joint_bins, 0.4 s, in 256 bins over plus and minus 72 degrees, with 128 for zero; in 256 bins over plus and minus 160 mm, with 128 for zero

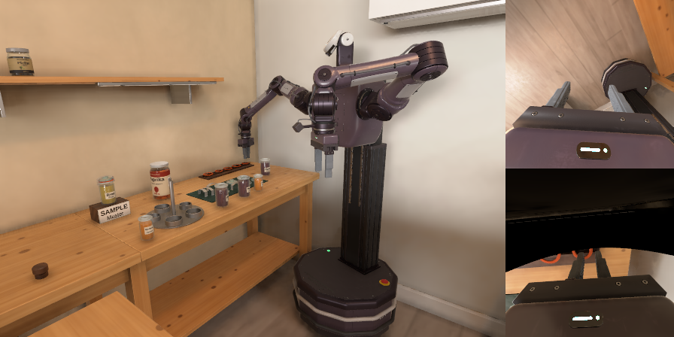R joints 31 113 -86 75 -42 32 139, 130 -739 62, 0 0 -100, -95 -30 0, 20. L joints 138 53 -133 110 -79 25 117, 447 287 233, -1 0 -100, -38 -93 0, 73. Torso joints 618. Base. Camera 1136 988 494, -50 -83 -25, -85 53 -3

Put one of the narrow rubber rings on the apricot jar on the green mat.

129 125 126 126 130 127 129 47 128 128 128 128 128 128 128 169 128 128 128 128
